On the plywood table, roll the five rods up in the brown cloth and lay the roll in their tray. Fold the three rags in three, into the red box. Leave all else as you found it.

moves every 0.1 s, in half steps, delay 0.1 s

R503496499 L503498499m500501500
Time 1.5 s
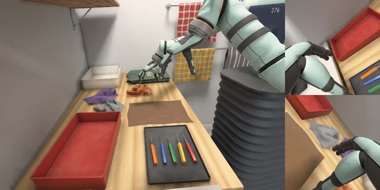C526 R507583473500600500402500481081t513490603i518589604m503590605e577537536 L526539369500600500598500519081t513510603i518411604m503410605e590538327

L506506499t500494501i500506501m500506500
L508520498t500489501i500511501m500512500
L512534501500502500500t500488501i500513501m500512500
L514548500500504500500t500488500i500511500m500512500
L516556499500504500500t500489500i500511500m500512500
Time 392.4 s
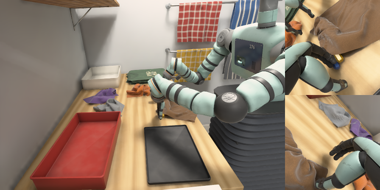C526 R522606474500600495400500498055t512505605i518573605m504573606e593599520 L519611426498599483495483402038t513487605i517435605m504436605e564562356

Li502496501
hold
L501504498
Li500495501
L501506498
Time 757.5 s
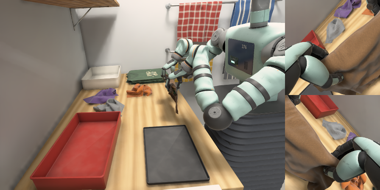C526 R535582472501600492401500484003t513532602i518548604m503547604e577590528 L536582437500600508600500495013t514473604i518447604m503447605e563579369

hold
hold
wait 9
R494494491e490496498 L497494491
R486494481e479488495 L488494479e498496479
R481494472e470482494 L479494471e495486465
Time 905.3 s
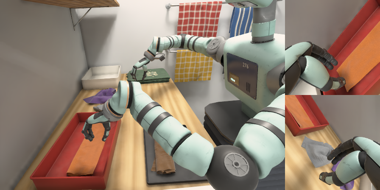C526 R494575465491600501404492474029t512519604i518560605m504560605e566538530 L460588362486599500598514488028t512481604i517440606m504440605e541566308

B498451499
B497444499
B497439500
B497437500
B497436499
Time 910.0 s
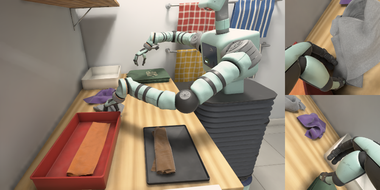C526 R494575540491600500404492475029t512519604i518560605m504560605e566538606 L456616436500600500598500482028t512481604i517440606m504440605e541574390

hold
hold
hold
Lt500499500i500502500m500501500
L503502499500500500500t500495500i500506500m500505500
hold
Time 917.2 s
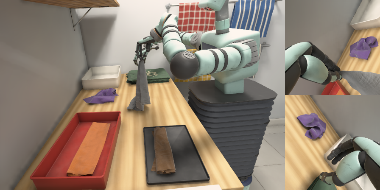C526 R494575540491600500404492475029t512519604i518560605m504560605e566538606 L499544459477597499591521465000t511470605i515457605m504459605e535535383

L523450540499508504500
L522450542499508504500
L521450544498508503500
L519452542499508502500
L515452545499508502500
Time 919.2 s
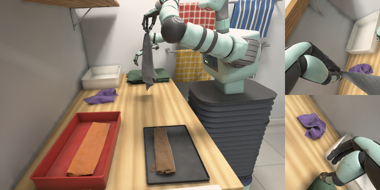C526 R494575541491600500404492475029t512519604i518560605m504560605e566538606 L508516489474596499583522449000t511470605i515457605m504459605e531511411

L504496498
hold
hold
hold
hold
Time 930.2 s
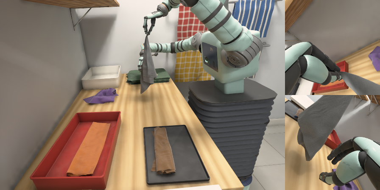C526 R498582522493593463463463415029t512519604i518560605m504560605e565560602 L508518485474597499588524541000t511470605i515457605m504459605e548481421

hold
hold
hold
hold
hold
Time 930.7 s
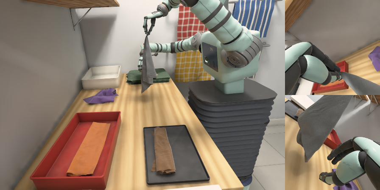C526 R498582522493593463463463415029t512519604i518560605m504560605e565560602 L508518485474597499588524541000t511470605i515457605m504459605e548482421

hold
hold
hold
hold
L504508491
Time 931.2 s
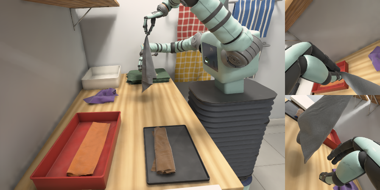C526 R498582522493593463463463415029t512519604i518560605m504560605e565560602 L508518485474597499588524541000t511470605i515457605m504459605e548482421

L504520481501500498500
L504530473
L504538469
L504540466499498497500
L504542466
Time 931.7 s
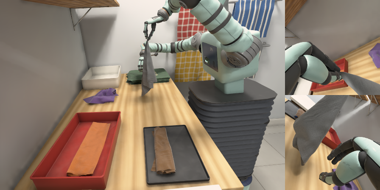C526 R498582522493593463463463415029t512519604i518560605m504560605e565560602 L508525480474597499588524541000t511470605i515457605m504459605e546483416

L503540468499502497500e481528467
L504540466e480532466
L504540466499502497500
L504538466499502497500
L504540466499504497500
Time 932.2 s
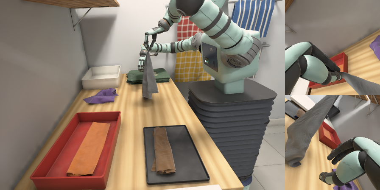C526 R498582522493593463463463415029t512519604i518560605m504560605e565560602 L508537471477597499589522540000t511470605i515457605m504459605e543489407

L504540466499504497500
L504540466499502497500
L504540466499504497500
L507538466498508496500e488542460
L509538465498510496500
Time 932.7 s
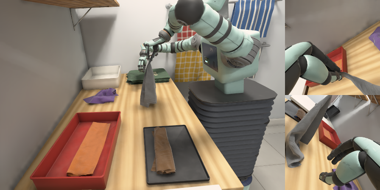C526 R498582522493593463463463415029t512519604i518560605m504560605e565560602 L509549463479598500591520537000t511470605i515457605m504459605e540497398

L511538464498512496500
L511536464498514496500
L511536464498516496500
L511538464496516495500
L511538464496514495500
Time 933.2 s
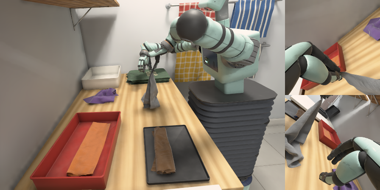C526 R498581522493593463463463415029t512519604i518560605m504560605e565560602 L511561453483598500596517524000t511470605i515457605m504459605e540508385

L511538464498514496500
L512536465498516496500
L512536465498516496500
L512538465498518496500e529556447
L513536470498520496500e528590449
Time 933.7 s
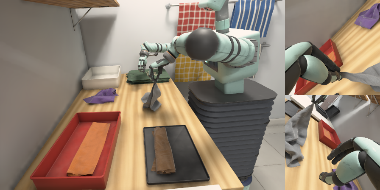C526 R498581522493593463463463415029t512519604i518560605m504560605e565560602 L514572443487599500599513509000t511470605i515457605m504459605e545520371

L514528487498520499500e517658468
L509522484500512500500e525714493
L506518477500508500500e542718520
L507518476498508499500e553708554
L510522475498510499500e574728614
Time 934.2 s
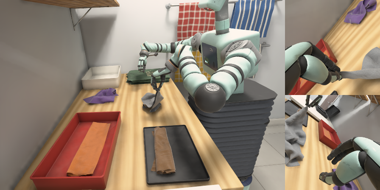C526 R498582522493593463463463415029t512519604i518560605m504560605e565560602 L516580437489599501599511493000t511470605i515457605m504459605e553563366

L510530471498512499500e592720676
L509530472497510498500e585652683
L509524480496508499500e560582656
L501498496498500499500
L497496493500500500500
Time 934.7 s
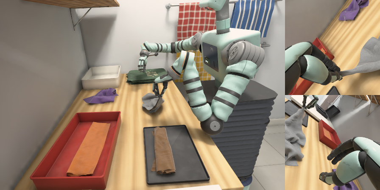C526 R499582522493593463464463415029t512519604i518560605m504560605e565560602 L518585431491600501598509485000t511470605i515457605m504459605e570604393

hold
hold
L503496502
L503496499
Le497492483
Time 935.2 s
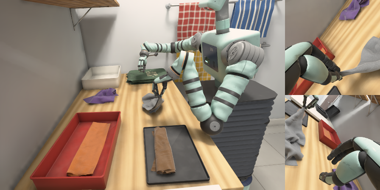C526 R498582522493593463463463415029t512519604i518560605m504560605e565560602 L518585431491600501598509485000t511470605i515457605m504459605e570604393

Le496484471
Le496482471
hold
hold
hold
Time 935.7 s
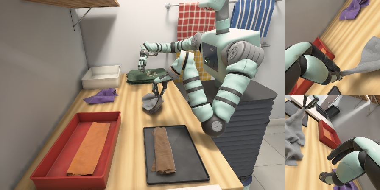C526 R498581522493593463463463415029t512519604i518560605m504560605e565560602 L518585431491600501598509485000t511470605i515457605m504459605e569600387

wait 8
R503498499 L503498499
Re501500496 Le516504516
R501498498e500496493 L503498499e527502524
Re501494491 Le533498523
Re504494491 Le537492516
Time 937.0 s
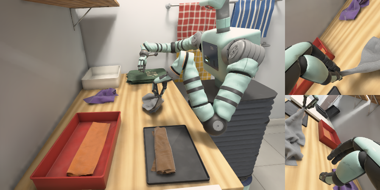C526 R498582522493593463463463415029t512519604i518560605m504560605e565559602 L517585431491600501598509485000t511470605i515457605m504459605e572601390

R503500499e505492489 Le540482508
Re506488487 L501500498e543474501
Re507486486 Le543468494
Re509486484 Le543464491
Re509484484 Le540462491
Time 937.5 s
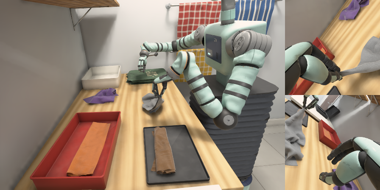C526 R498582522493592463464463415029t512519604i518560605m504560605e568556599 L518585431491600501598509485000t511470605i515457605m504459605e583595391

Re507484483 Le537460489
Re507484483 Le534460489
Re507482483 L503498499e530460492
Re507482483 Le527460492
Re507482483 L501496498e526460494
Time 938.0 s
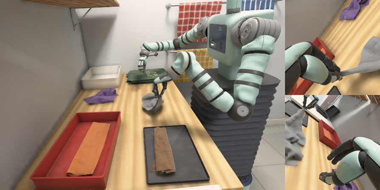C526 R498582522494593463464463415029t512519604i518560605m504560605e570551595 L518585431491600501598509485000t511470605i515457605m504459605e593584389

R503496499e506482485 Le522462496
R503496499e505484486 Le518468495
Re502488490 L503496499e514476497
R501496498e501490491 Le508482498
Re502494494
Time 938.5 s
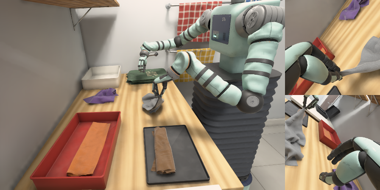C526 R499582522493593463464463415029t512519604i518560605m504560605e572547591 L518585431491600501598509485000t511470605i515457605m504459605e599575388

hold
hold
hold
L501494498
hold
hold
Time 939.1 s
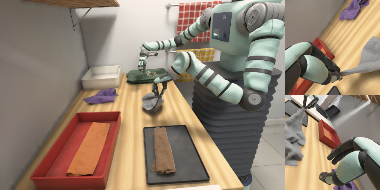C526 R498582522493593463463463415029t512519604i518560605m504560605e573546590 L518585431491600501598509485000t511470605i515457605m504459605e600573387

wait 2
L503496492
L502496487
L504496481500502500500
L503496475
L502494472500502500500
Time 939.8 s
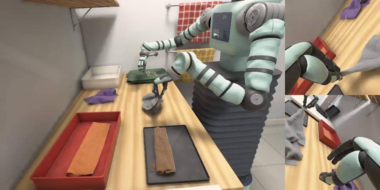C526 R498582522493593463463463415029t512519604i518560605m504560605e573546590 L518585428491600501598509485000t511470605i515457605m504459605e601573385

L504494473497504501500
L503496475
L503496475500502500500
L504496473500502500500
L502496472
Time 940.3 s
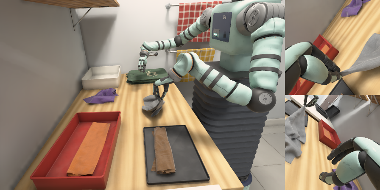C526 R498582521493593463463463415029t512519604i518560605m504560605e573546590 L518584421491600500598509482000t511470605i515457605m504459605e603570380

L501496474500502500500
L503496475498504499500
L504496473
L503496475
L503496482500502500500
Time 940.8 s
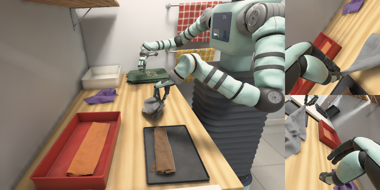C526 R498582521493593463463463415029t512519604i518560605m504560605e573546590 L518584414491600500598508480000t511470605i515457605m504459605e605567374

L502496487
L503496492
hold
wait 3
L500498500
hold
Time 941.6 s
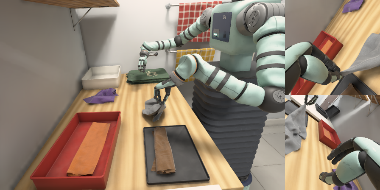C526 R498582521493593463463463415029t512519604i518560605m504560605e573546590 L518584411492600500597508479000t511470605i515457605m504459605e606566372

L502498501
hold
hold
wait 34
L502486508
L500476517501500503500
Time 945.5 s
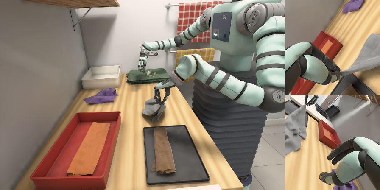C526 R498582521493593463463463415029t512519604i518560605m504560605e573546590 L518584411492600500597508479000t511470605i515457605m504459605e606566373

L498466523
L498458528499500502500
L498454530499500504500
L500456532
L500456532501500503500
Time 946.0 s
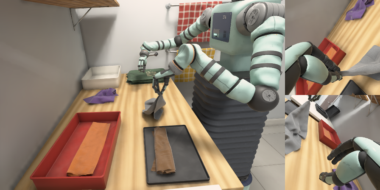C526 R498582521493593463463463415029t512519604i518560605m504560605e573546590 L517574418489599500597511479000t511470605i515457605m504459605e599566374

L498456530501500503500
L499456533501502503500
L499458533501502503500
L498458535501500503500
L499460536e457496531
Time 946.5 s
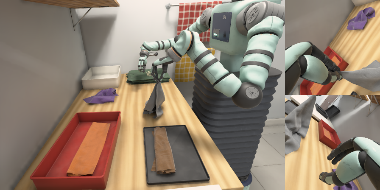C526 R498582521493593463463463415029t512519604i518560605m504560605e573546590 L516562428486599500597514478000t511470605i515457605m504459605e588564378

L500462539499500502500
L499464540501500503500
L498464538501500503500
L498464538
L500464539501500503500
